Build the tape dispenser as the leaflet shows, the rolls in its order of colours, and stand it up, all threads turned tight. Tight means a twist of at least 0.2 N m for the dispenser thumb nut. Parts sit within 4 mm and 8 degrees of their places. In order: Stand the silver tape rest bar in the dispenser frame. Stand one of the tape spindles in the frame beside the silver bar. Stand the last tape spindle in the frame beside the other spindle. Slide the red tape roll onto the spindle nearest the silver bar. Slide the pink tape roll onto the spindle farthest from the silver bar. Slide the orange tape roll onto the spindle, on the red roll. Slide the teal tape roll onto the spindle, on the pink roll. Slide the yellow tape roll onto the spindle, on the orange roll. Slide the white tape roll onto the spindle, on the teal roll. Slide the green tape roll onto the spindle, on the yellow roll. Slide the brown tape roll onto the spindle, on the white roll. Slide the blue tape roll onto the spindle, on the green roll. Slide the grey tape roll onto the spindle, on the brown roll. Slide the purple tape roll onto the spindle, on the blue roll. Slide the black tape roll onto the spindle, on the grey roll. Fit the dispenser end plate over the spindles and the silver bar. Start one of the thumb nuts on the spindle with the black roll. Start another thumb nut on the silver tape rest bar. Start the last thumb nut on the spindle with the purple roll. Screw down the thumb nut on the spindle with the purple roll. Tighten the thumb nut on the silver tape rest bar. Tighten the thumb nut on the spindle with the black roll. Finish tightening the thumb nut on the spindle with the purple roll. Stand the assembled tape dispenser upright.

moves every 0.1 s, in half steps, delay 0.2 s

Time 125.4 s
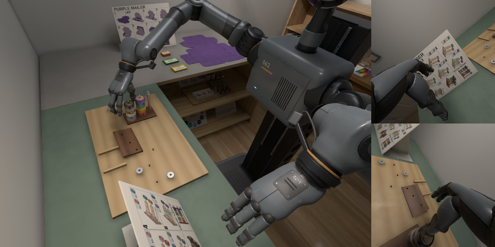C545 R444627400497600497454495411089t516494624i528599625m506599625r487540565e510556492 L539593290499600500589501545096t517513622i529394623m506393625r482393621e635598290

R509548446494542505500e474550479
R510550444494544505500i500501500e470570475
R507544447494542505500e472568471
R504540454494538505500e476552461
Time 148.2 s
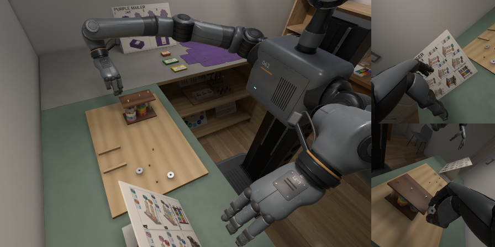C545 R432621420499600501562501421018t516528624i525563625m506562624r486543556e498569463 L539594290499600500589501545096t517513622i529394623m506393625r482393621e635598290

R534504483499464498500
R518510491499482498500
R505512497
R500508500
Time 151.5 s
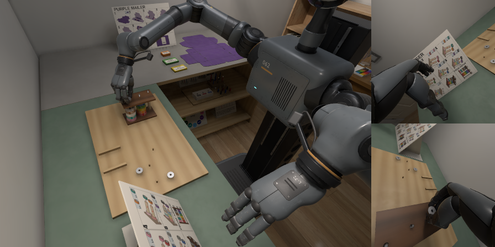C545 R443627414500600501467501406018t516528623i525562625m506562624r486543556e512559497 L539593290499600500589501545096t517513622i529394623m506393625r482393621e635598290

R499502498500560500500
R498502501500566500500
R498502501500572500500
R498502501501580502500
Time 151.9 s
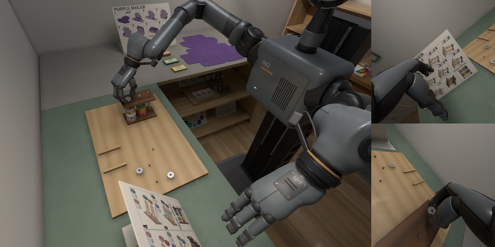C545 R444626414501600500430501429018t516528623i525562625m506562624r486543556e515556499 L539593290499600500589501545096t517513622i529394623m506393625r482393621e635598290

R498502501501588502500e478498469
R498502501500598500500
R498502501502606499500
R497502504502608499500e459492413
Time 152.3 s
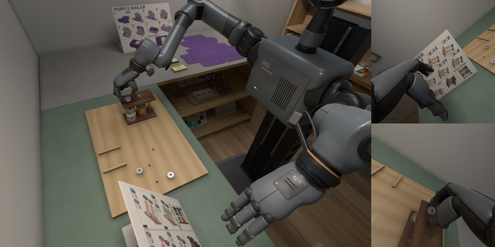C545 R443626414500600499402500481017t516528623i525562625m506562624r486543556e513556496 L539593290499600500589501545096t517513622i529394623m506393625r482393621e635598290

R499502503502608499500
R499502503504606498500
R499502503504602498500
R501502502502600499500e478514415
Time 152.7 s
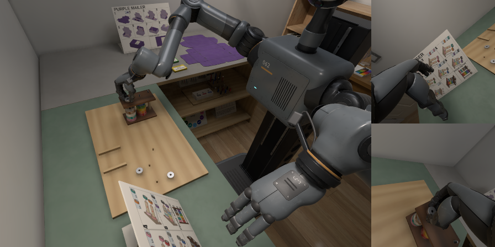C545 R443626414499600498418501557018t516528623i525561625m506562624r486543556e505555480 L539594290499600500589501545096t517513622i529394623m506393625r482393621e635598290

R501502502502592499500
R503502501503556496500
R503502501501520497500
hold
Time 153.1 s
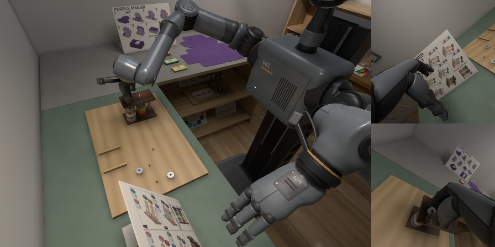C545 R443627415498600499478501597017t516528623i525561625m506562624r486543556e500558463 L539593290499600500589501545096t517513622i529394623m506393625r482393621e635598290

hold
R501500502501500497500t503510498i500495499m500497499
Rt501503500i500498500m500499500
R501498502t499500500i500501500m500501500
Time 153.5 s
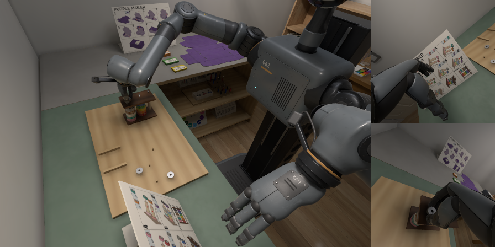C545 R443627415498600499486500599017t516528623i525561625m506562624r486543556e500559461 L539593290499600500589501545096t517513622i529394623m506393625r482393621e635598290

R500496500t499499500m500501500
R500490500t500499500i500502500m500502500e503490496
R501480497500498500500t500498500i500502500m500503500e506480495
R505468488500490500500t500495500i501507500m500506500r500499502e509470496
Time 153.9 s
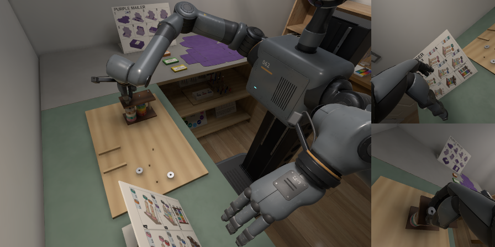C545 R443626415499600500487500599021t516525624i525562625m506563624r486543556e500559461 L539594290499600500589501545096t517513622i529394623m506393625r482393621e635598290

R511466472500478500500t500493499i501511499m500509500r500499505e509472496
R517480445500460500500t501496499r500499505e505482488
R526500418500442500500t501498500m500505500r500499506e503490479
R529516405500434500500r500499505
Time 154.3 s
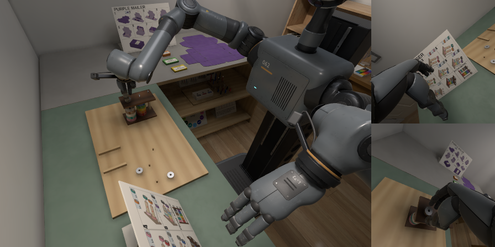C545 R444620412499600500478500598031t516521624i526569625m506569624r487542559e501553460 L539593290499600500589501545096t517513622i529394623m506393625r482393621e635598290

R531528404500434500500r500499504
R532536406500434500500
R530540407498432501500r500500501
R530544407498432501500r500500501
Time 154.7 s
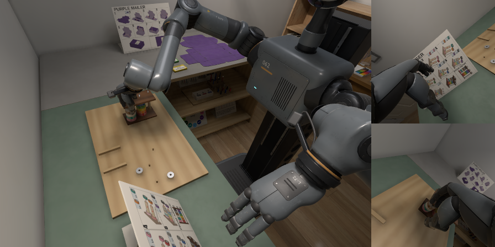C545 R450623392500600500437500577039t517519624i526574624m506574624r487540565e501553455 L539594290499600500589501545096t517513622i529394623m506393625r482393621e635598290

R531544409498432501500
R531546409498432501500
R529546410497434499500
R527546411499434498500e498528470
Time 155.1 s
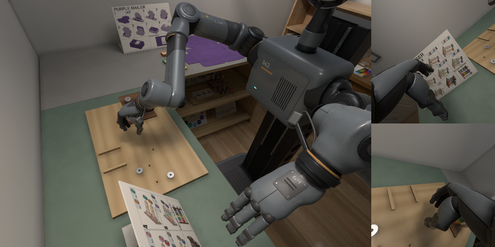C545 R457632372500600501406500535039t517519624i526574624m506574624r487540566e500557449 L539593290499600500589501545096t517513622i529394623m506393625r482393621e635598290

R526542413498436501500e501524466
R521534429498448501500e502520472
R515524450498464501500
R508516476497482499500
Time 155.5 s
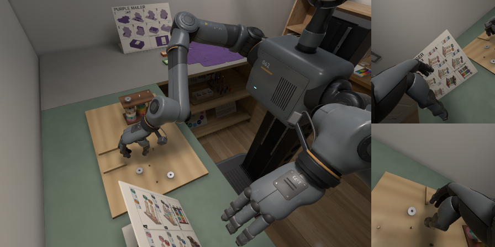C545 R463642352500600501401500486039t517519624i526574624m506574624r487540567e500563441 L539594290499600500589501545096t517513622i529394623m506393625r482393621e635598290

R500514496
R498508501
R500502500498500501500
hold
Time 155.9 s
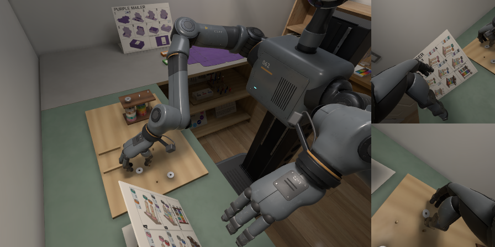C545 R465646345500600501405500470039t517519624i526574624m506574624r487540567e500566439 L539593290499600500589501545096t517513622i529394623m506393625r482393621e635598290

hold
R498518501t500503500i500498500m500498500
R498536501t500506500i500496500m500495500
R500538500
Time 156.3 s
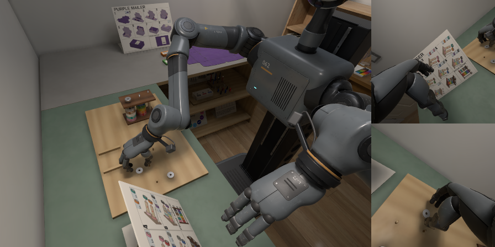C545 R465646345500600500405500469039t517519624i526574624m506574624r487540567e500566439 L539594290499600500589501545096t517513622i529394623m506393625r482393621e635598290

R500530500t500505500i500496500m500495500
R500516500t500504500i500496500m500495500
Rt500504500i500496500m500495500
Rt500504500i500496500m500495500
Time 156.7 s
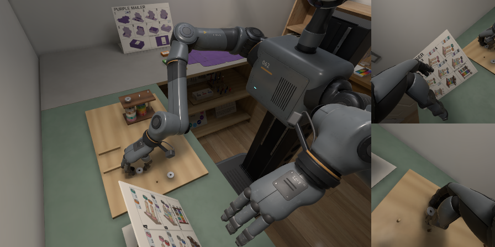C545 R465654345500600500405500470028t517525624i526570624m506569624r487540567e500571438 L539594290499600500589501545096t517513622i529394623m506393625r482393621e635598290

Rt500505500i500496500m500495500
Rt500500499i500496500m500498500
R500496500t500502499i500501500
R500478500t500507499i500499500m500498499r500500499
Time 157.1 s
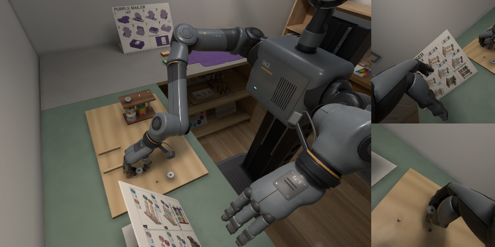C545 R465654345500600500405500469020t517528624i525566624m506564625r487540567e500571437 L539593290499600500589501545096t517513622i529394623m506393625r482393621e635598290

R500456504500496500500t501512497i500497499m500496498r500500497e501468511
R500450527500474500500t501513497i500495499m500494498
R498452550500452500500t501511497i500494498r500500497
R497460566500440500500i499493498m500493497r500500497
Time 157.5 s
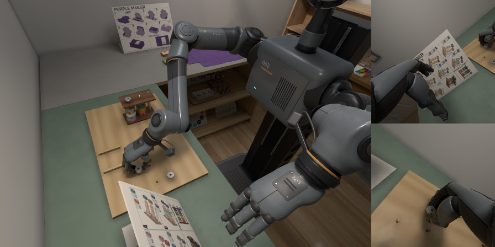C545 R465650345500600500405500468018t517530624i525566625m506563625r487540566e500568439 L539594290499600500589501545096t517513622i529394623m506393625r482393621e635598290

R496464569500436500500r500500497e504464598
R496468569502434499500t501511497r500500497e512462588
R498470568501436497500m500494498r500500497e519464578
R498472563501440497500e520468564
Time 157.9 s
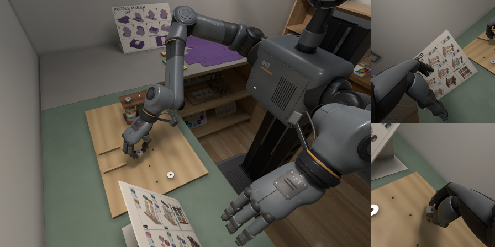C545 R465641358499600500426499433017t517530623i525565624m506562624r487540562e499560459 L539593290499600500589501545096t517513622i529394623m506393625r482393621e635598290

R496474560500444500500r500501498e518478549
R496474560500444500500e511508553
R496474560501442497500e507530555
R497476566501438497500r500501499
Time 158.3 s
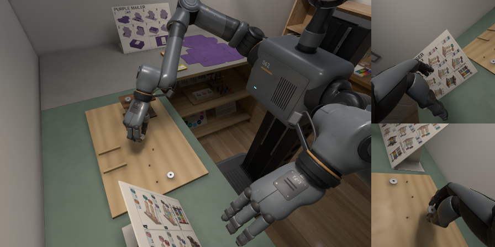C545 R464634372499600501463500407017t517530623i525565624m506562624r487540559e503554473 L539593290499600500589501545096t517513622i529394623m506393625r482393621e635598290

R498474568502436499500
R498474568502434499500
R498474568501434497500
R497476571501434497500e499510503
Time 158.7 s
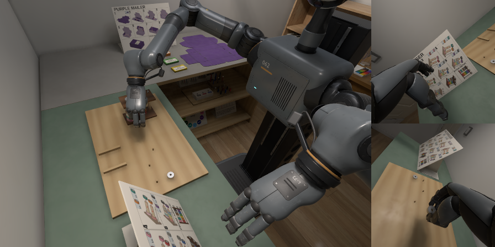C545 R463629386498600501508501400017t517530623i525565624m506562624r487542557e505560484 L539593290499600500589501545096t517513622i529394623m506393625r482393621e635598290

R496478573501434497500e496508496
R495478572501434497500e496506491
R497482571501434497500e494506487
R497482571502434499500e494504487
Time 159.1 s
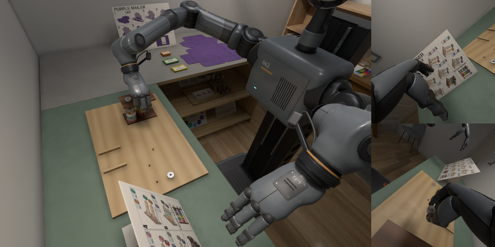C545 R463624402498600500554501416017t517530623i525565624m506562624r487542557e505563485 L539593290499600500589501545096t517513622i529394623m506393625r482393621e635598290

R498484572502434499500e495502489
R498486572502436499500e496500491
R498492572504436498500e498496492
R496496564504444498500e500496496
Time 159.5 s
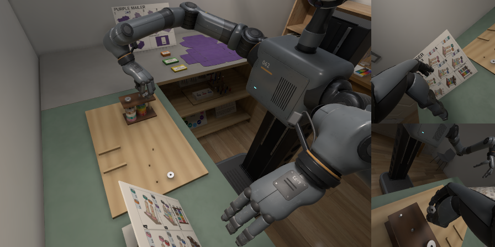C545 R462620417499600499588501452017t517530623i525565624m506562624r487542557e504563484 L539594290499600500589501545096t517513622i529394623m506393625r482393621e635598290

R498500550502456499500e500496500
R499506534502470499500e502502504
R499510516
R499510503
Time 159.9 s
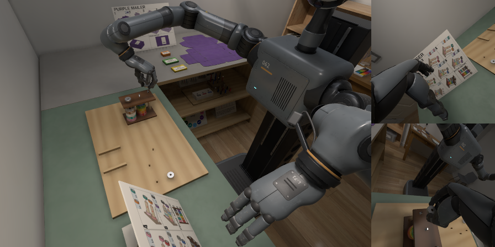C545 R462618431499600499600501491017t517530623i525565624m506562624r487542557e504562484 L539593290499600500589501545096t517513622i529394623m506393625r482393621e635598290

hold
hold
hold
R500508500
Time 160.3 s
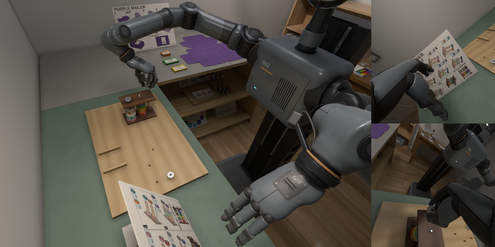C545 R461620433500600500600500497017t517530623i525565624m506562624r487542557e504563484 L539594290499600500589501545096t517513622i529394623m506393625r482393621e635598290

R501518497502500499500
R501520497
R500516500
R501512502
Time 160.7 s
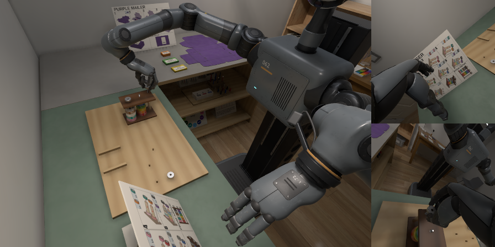C545 R462623433500600501600500497017t517530623i525565624m506562624r487542557e504564483 L539593290499600500589501545096t517513622i529394623m506393625r482393621e635598290

R501512502
R500510500
R500508500
R500510500
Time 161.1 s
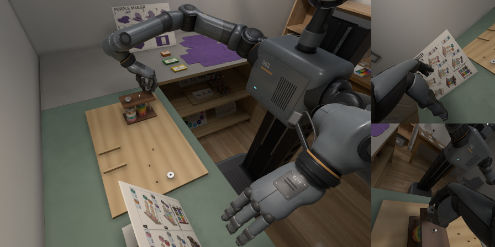C545 R462625433500600501600500497017t517530623i525565624m506562624r487542557e504565483 L539593290499600500589501545096t517513622i529394623m506393625r482393621e635598290

R500510500
hold
hold
R500502500500518500500
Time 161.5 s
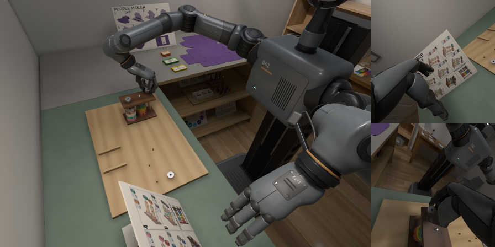C545 R462627433500600501600500497017t517530623i525565624m506562624r487542557e503566483 L539593290499600500589501545096t517513622i529394623m506393625r482393621e635598290

R500500500500540500500
R500500500500564500500e521490539
R500502500498584501500
R498500501498600501500
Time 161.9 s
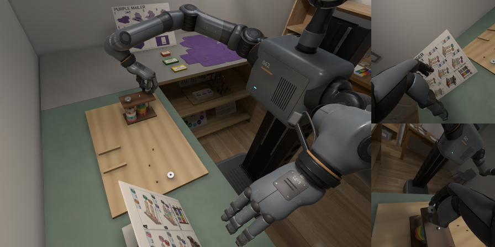C545 R462627433500600501597500476017t517530623i525565624m506562624r487542557e504566486 L539594290499600500589501545096t517513622i529394623m506393625r482393621e635598290

R498500501500610500500e554478574
R498502501500612500500
R498502501498608501500
R499502503498598501500
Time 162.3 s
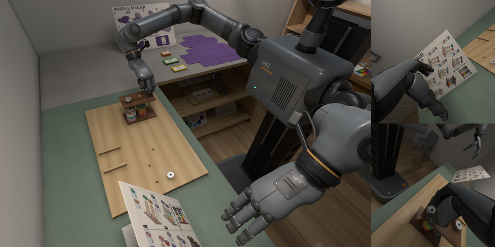C545 R461627433500600502552501415017t517530623i525565624m506562624r487542557e513562499 L539593290499600500589501545096t517513622i529394623m506393625r482393621e635598290

R498500501498588501500
R498502501498576501500
R498502501498566501500
R500502500500560500500
